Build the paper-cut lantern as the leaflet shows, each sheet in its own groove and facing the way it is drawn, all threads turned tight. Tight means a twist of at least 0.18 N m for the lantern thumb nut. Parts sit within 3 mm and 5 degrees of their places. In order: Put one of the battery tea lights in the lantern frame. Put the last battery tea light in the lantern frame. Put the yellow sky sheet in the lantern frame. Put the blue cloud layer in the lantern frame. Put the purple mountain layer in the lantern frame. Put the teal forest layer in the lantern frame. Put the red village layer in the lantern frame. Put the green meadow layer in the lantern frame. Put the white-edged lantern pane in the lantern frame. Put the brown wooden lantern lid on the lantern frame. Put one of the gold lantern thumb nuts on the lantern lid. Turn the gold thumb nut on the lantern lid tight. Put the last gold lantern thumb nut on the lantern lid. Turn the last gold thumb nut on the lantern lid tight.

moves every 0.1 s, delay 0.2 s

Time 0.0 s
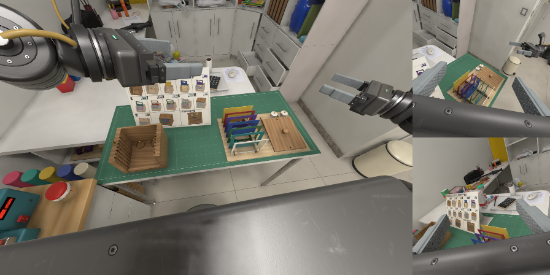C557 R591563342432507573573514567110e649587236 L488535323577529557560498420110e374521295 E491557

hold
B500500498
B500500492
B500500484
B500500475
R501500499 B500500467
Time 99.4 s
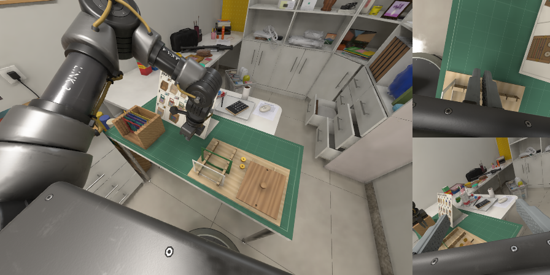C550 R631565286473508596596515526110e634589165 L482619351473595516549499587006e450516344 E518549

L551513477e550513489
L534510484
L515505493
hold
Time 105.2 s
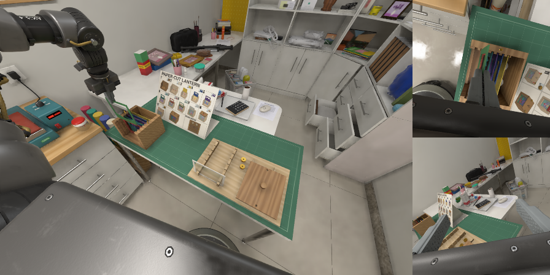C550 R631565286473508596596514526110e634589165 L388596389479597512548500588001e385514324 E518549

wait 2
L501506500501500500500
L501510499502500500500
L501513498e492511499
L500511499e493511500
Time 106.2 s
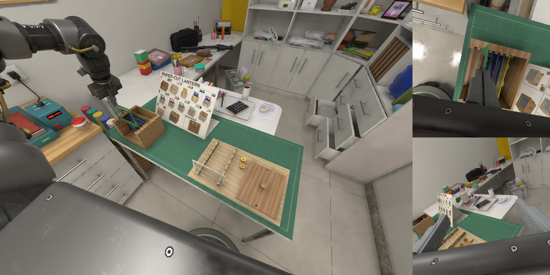C550 R631565286473507596596514526110e634589165 L389601389478597513548499587001e383519325 E518549

L504512498503500505500
L503519498
L502532498501500502500
L501543499e495531507
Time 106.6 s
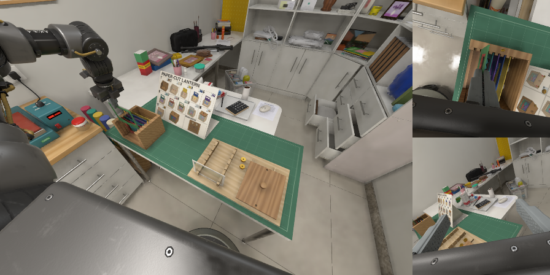C550 R631565286473507596596514526110e634589165 L389603389476596515549499587001e382521325 E518549

L501549499e494536507
L500549500e495538507
L500538500e497529505
L500528500
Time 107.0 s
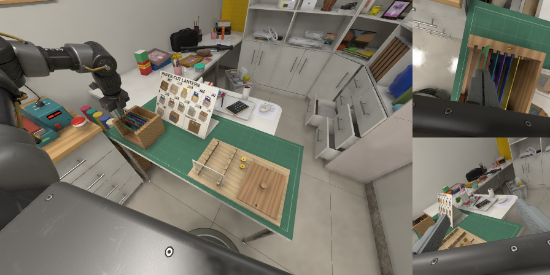C550 R631565286473507596596514526110e634589165 L390615388473595516549499587001e381530328 E518549

L501516500
L501510500
L501505500
L500502500
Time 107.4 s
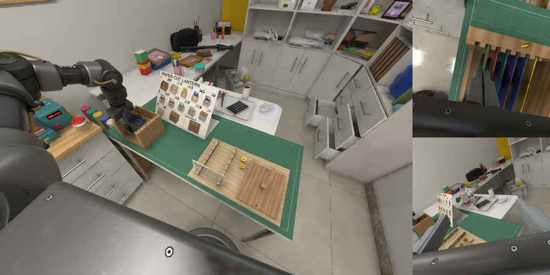C550 R631565286473508596596514526110e634589165 L390630388473595516548499587001e381538330 E518549

hold
hold
L500501500500500500510
L500501500500500500507
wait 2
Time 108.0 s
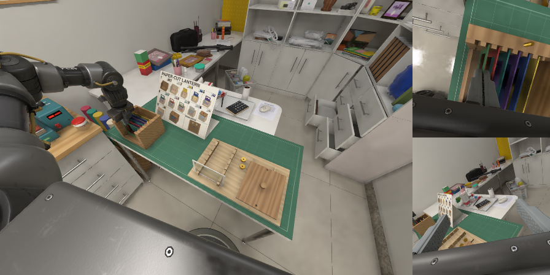C550 R631565286473507596596514526110e634589165 L390631388473595516549499587001e381539330 E518549

hold
hold
hold
hold
hold
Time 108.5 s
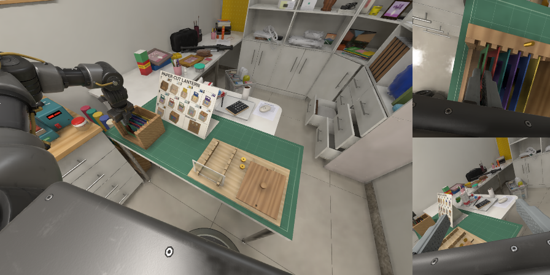C550 R631565286473507596596514526110e634589165 L390631388473595516549499587006e381539330 E518549

L499499499
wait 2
L500500500
hold
L500491500
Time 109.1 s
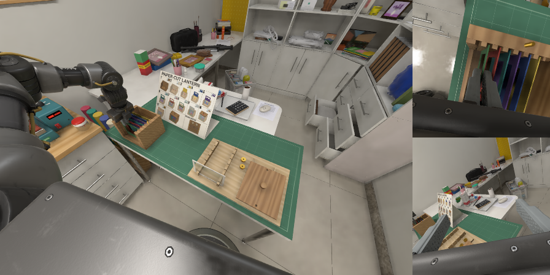C550 R631565286473507596596514526110e634589165 L389631388473595516549499587006e381539329 E518549

L500473500
L509464495
L523469486
L538482477e507485502
L547493472
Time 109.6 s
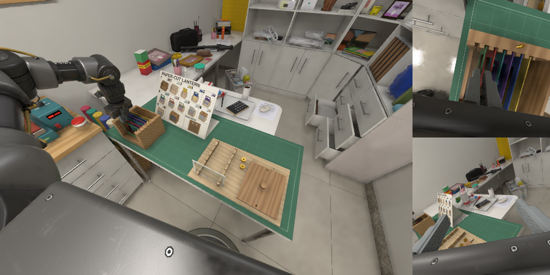C550 R631565286473508596596514526110e634589165 L390625388473595516549499587006e380536328 E518549

L552499470e517487510
L554502468e524486514
L553501468e530484516
L553501468e534480516
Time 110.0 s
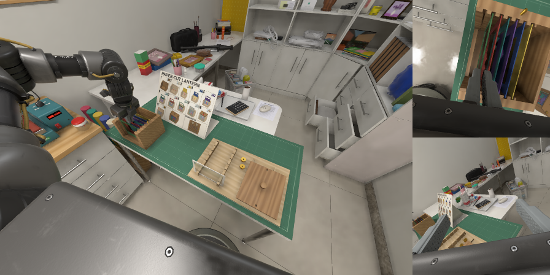C550 R631565286473507596596514526110e634589165 L403618380473595517549498587006e383531330 E518549

L553502468e539482517
L553502468498500499500e542484517
L553502468
L553502468e551487516
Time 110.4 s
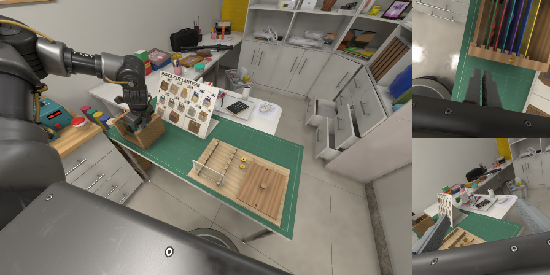C550 R631565286473507596596514526110e634589165 L426619366473595517549498587006e396524336 E518549

L553502469e557485514
L552502469e560486511
L553501468
L552502468
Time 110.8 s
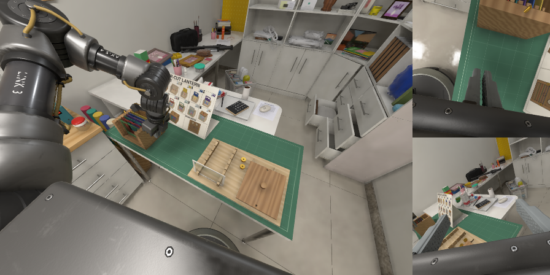C550 R631565286473508596596514526110e634589165 L443619356474595516549499587006e414519342 E518549

L553501468
L552502469
L552502469e561499496
L552504469e563494490
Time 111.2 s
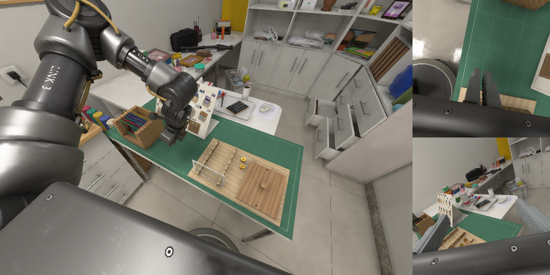C550 R631565286473508596596514526110e634589165 L465620343474595516549499587006e437517345 E518549

L552507469499500499500e565493484
L551511469e562501484
L540510475
L522507486
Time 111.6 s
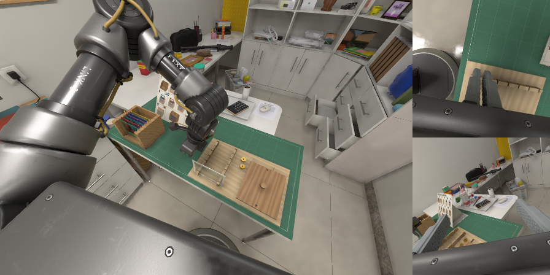C550 R631565286473508596596514526110e634589165 L485621331474595515549499587006e461516341 E518549

hold
hold
hold
hold
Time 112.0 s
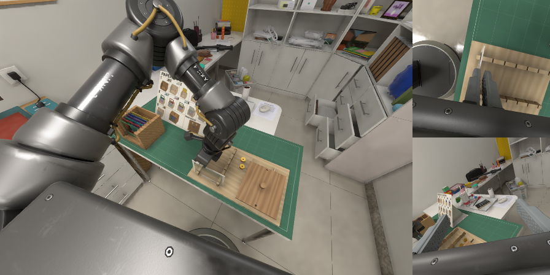C550 R631566286473507596596515526110e634589165 L495624325474595515549500587006e473518338 E518549

L501499500
L500505500500500500512
L499514500
L499522500
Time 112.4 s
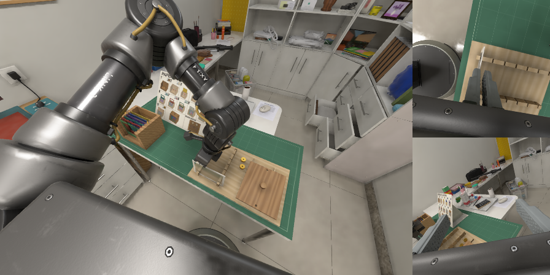C550 R631565286473507596596514526110e634589165 L495624325474596515549500587006e473518338 E518549

L501522501
L501516502
L501509501
hold
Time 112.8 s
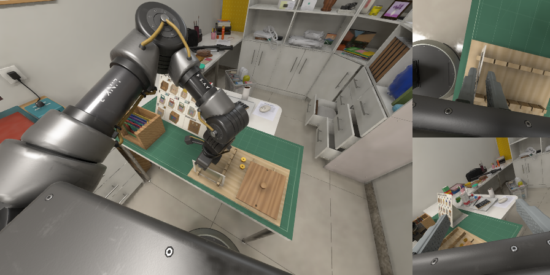C550 R631565286473508596596514526110e634589165 L495631325474596515549500587018e475524340 E518549

hold
hold
L499499500499501500482
hold
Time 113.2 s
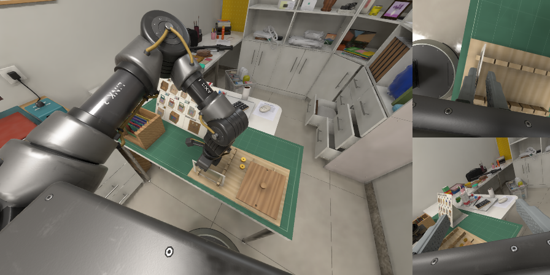C550 R631565286473507596596514526110e634589165 L495633325474596515549500587018e476526340 E518549

L499500500500500500500
L500500500
hold
hold
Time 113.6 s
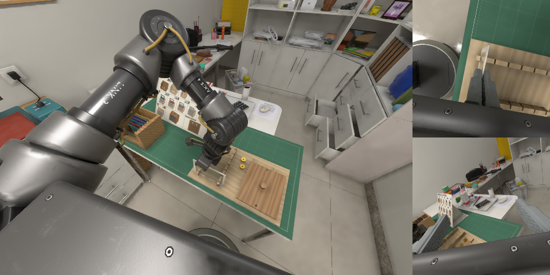C550 R631565286473507596596514526110e634589165 L495633325474596514549500587002e475526340 E518549

L500497500
L498478501
L495458503e484462492
L484449509
L472453515
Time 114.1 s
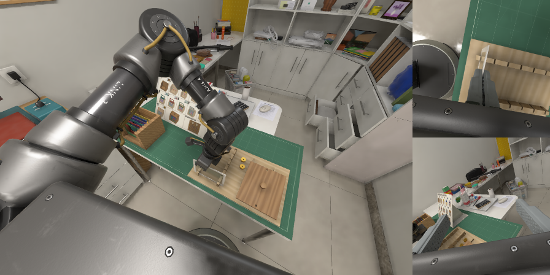C550 R631565286473508596596514526110e634589165 L495631325474596514549500587001e474524340 E518549

L461460522499500500500
L456467525499500499500
L453470526e436477497
L452472526e438480493
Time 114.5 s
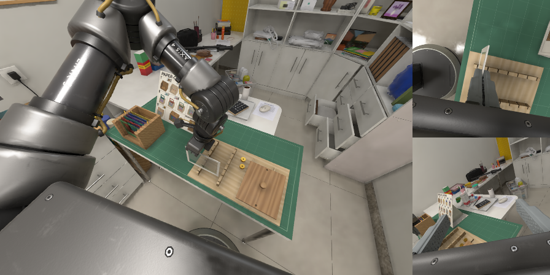C550 R631565286473507596596514526110e634589165 L487613331475596514549500587001e459508338 E518549

L452472527500500500500e438483490
L452476526499500500500e439489489
L450479528e440494487
L448483528e443498486
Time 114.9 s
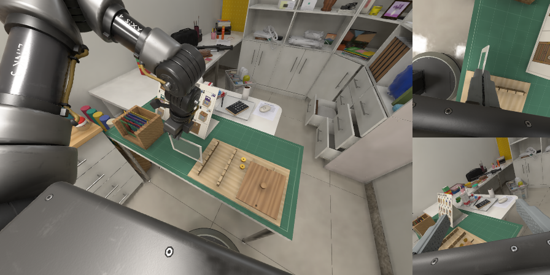C550 R631565286473507596596514526110e634589165 L471603339476596514549500587001e436501336 E518549

L447486529500500499500e445504486
L447489529e448506486
L447492529e453509486
L447494529500500500500e459510486
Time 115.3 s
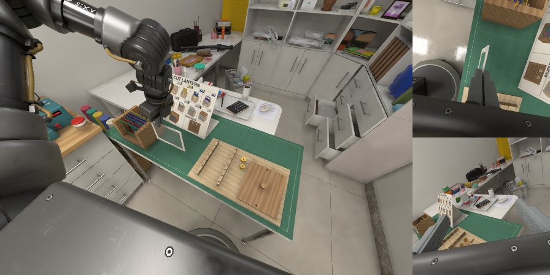C550 R631565286473507596596514526110e634589165 L450595351477596513549501587001e413500331 E518549

L447494530e462511485
L447495529500500500500e467511486
L447494529
L447494529500499500500
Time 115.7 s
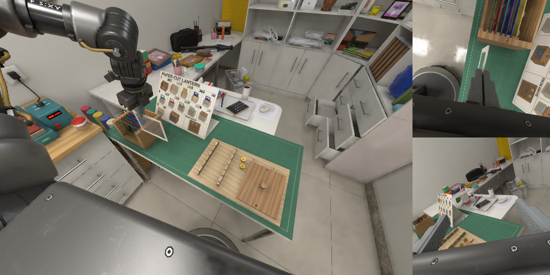C550 R631565286473507596596514526110e634589165 L430592361478597512549501587001e396503326 E518549

L447494530
L447495530500500500500
L447498530e488508495
L450503528501500500500
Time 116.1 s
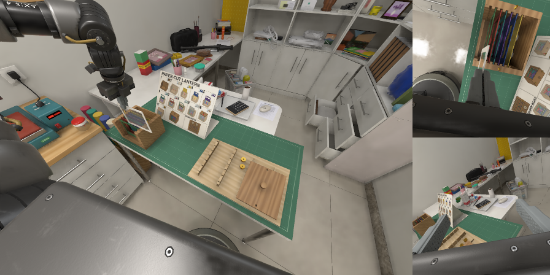C550 R631565286473507596596514526110e634589165 L410590372479597511549501587001e386508321 E518549

L457513525
L467520519
L480517512
L492508506
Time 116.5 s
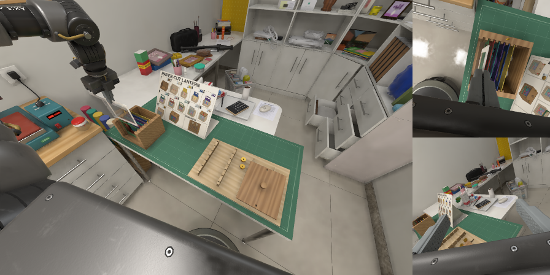C550 R631565286473507596596514526110e634589165 L392591382480597511549501587001e382512321 E518549

hold
L501499500
L501499500500500500500
hold
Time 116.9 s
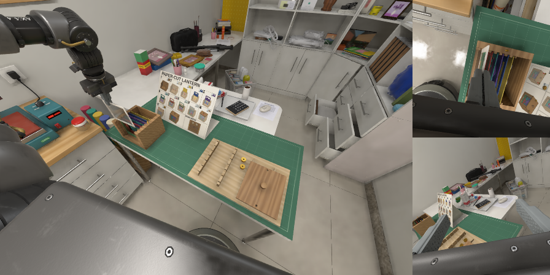C550 R631565286473508596596514526110e634589165 L386596385479597511549500587001e382515321 E518549

hold
L500506500
L500511499
L500513499
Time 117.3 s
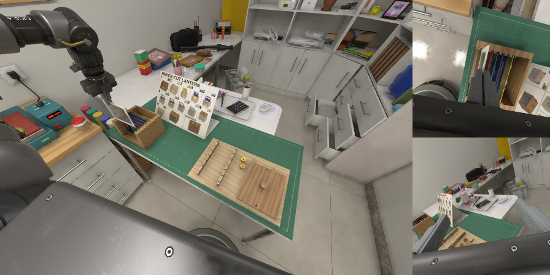C550 R631565286473508596596514526110e634589165 L387596385479597511549500587001e382515322 E518549

L499511500501500500500
L498508501
L497506501
L499506500501500501500
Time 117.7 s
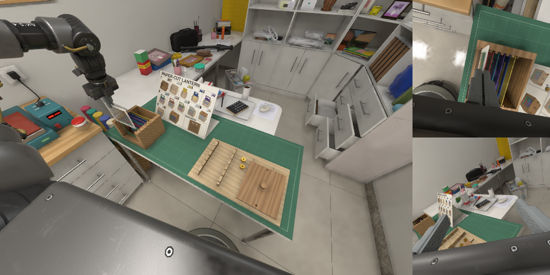C550 R631565286473508596596514526110e634589165 L386600385479597511549500587001e381517322 E518549

L502508499502500503500
L504513498502500504500e498509503
L504518498502500504500e497516505
L503530499
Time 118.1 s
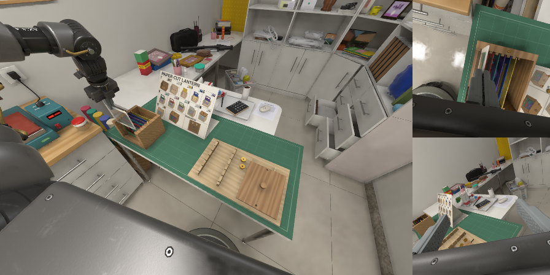C550 R631565286473507596596514526110e634589165 L386602385478597513549500587001e380518322 E518549

L501542499e495530507
L500549499e495536508
L500549499e496534507
L500540500e498528506
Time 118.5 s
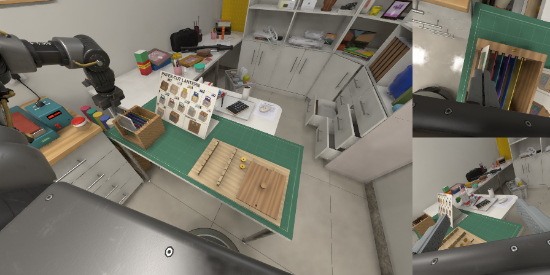C550 R631565286473507596596514526110e634589165 L387613385474596514549500587001e379526325 E518549

L500528500e498520503
L500516500e498514501
L501509500
L501504500
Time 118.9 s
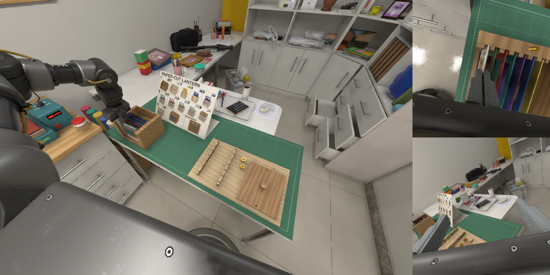C550 R631565286473508596596514526110e634589165 L387629384474596514549500587001e378537327 E518549

L500502500
hold
hold
L500502500500500500510
L500502500500500500507
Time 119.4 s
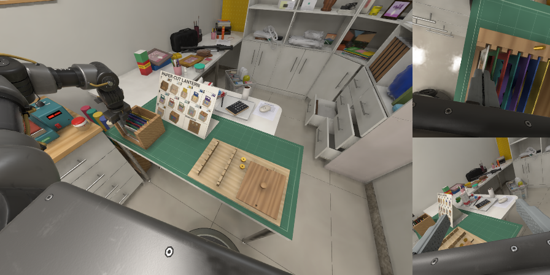C550 R631565286473507596596514526110e634589165 L387630385474596515549500587001e378539327 E518549

hold
hold
L500500500
hold
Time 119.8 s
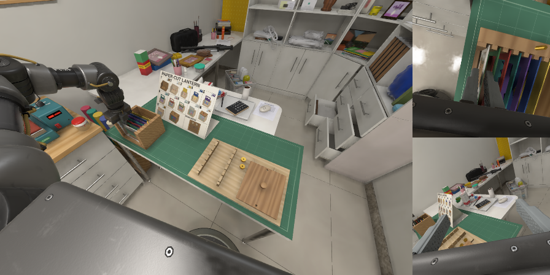C550 R631565286473507596596514526110e634589165 L387631385475596515549500587006e378539327 E518549

hold
hold
hold
L500486500
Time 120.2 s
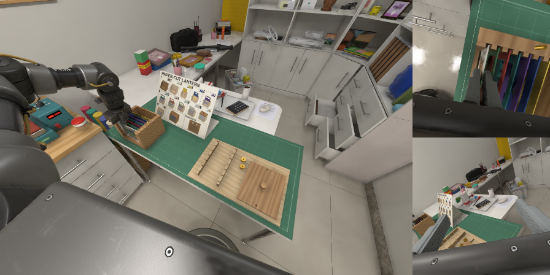C550 R631565286473507596596514526110e634589165 L387631384474596515549500587006e378539327 E518549

L501473499
L505465494
L509467485
L515475475
L519483470
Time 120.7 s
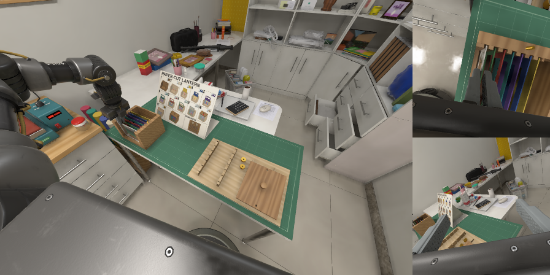C550 R631565286473508596596514526110e634589165 L388623384475596515549500587006e377536325 E518549

L514492477
L507496489
L501500498
hold
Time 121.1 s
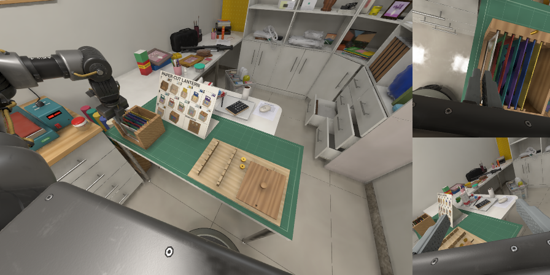C550 R631565286473507596596514526110e634589165 L394616375475596515549499587006e373533322 E518549

hold
hold
B500500499
B500500492
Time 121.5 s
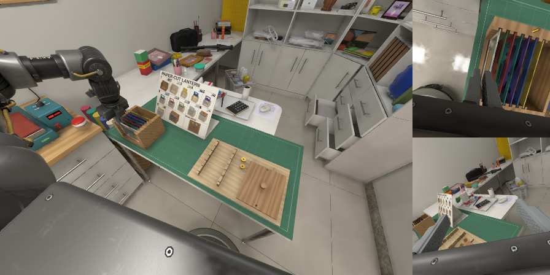C550 R631565286473508596596514526110e634589165 L394616374475596515549500587006e374533322 E518549

B500500478
R501500499 L501500501 B500500462
B500500448
R502501498 L503499500 B500500436
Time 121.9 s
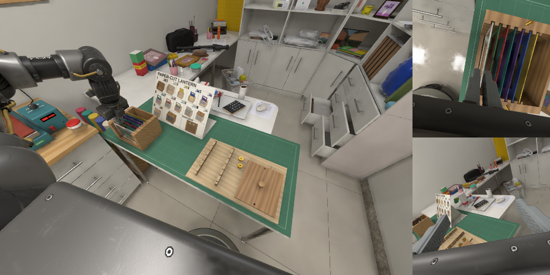C550 R631565286473508596596514526110e635589167 L394616374475596515549500587006e372533320 E518549

L502499500 B500500427
B500500424
R500499499 B500500425
L500500500 B500500429
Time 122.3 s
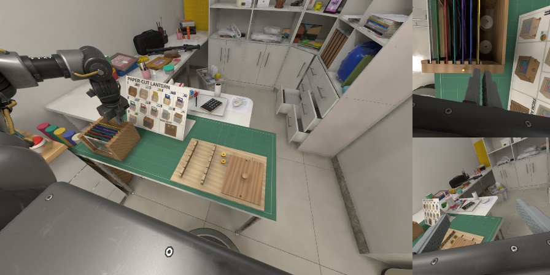C550 R631565286473507596596514526110e635589169 L395616374475596515549500587006e371533319 E518549

B500500436
B500500447
R499500501 B500500460
L498500499 B500500476
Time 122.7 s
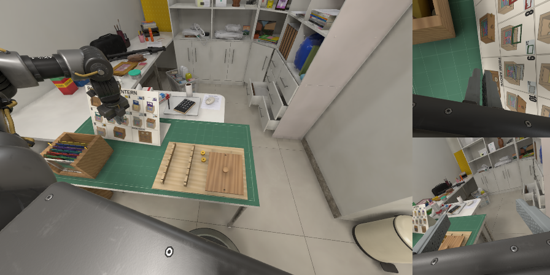C550 R631565286473507596596514526110e635589167 L395616374474596514549500587006e372533320 E518549

hold
R498499502 L497501499
hold
R500500501
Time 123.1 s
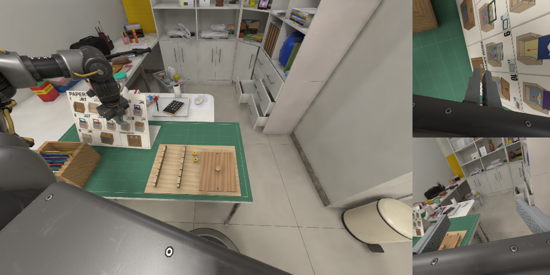C550 R631565286473507596596515526110e634589165 L394615374474596514549500587006e374533322 E518549

hold
hold
hold
hold
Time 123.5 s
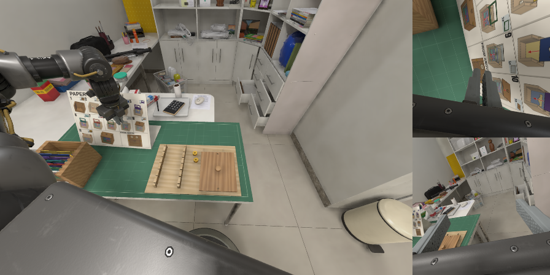C550 R631565286473507596596514526110e634589165 L394616374474596514549500587006e374533322 E518549

L521505493501502500539e508494506
L542509485501503500500e518489514
L557512480502504500500e528487521
L559511479502504500500e532493524
L558512479502504500500e536497526
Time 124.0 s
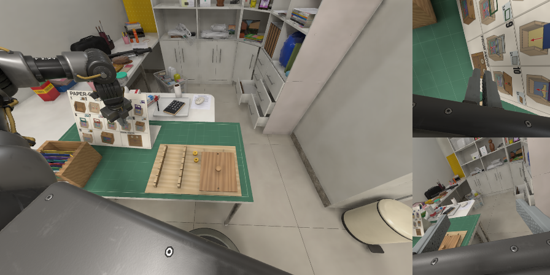C550 R631565286473508596596514526110e635589165 L401618372475595516551499586011e377531324 E518549

L557513479501504500500e542497528
L557513480501504500500e551489528
L558513480501504499500e558490527
L559512479502504499500e560493525
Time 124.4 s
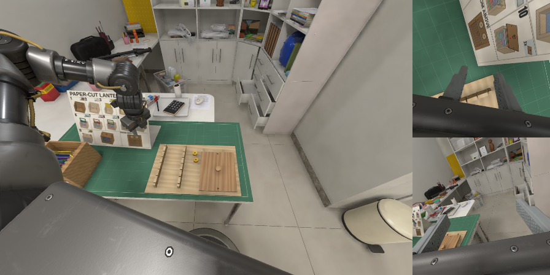C550 R631565286473508596596514526110e634589165 L422622364475595520555497583045e390529334 E518549

L559512478502505499500e561501523
L558512479501505500500e565504520
L556512480501504500500e566507516
L558512480501504500500e574501510
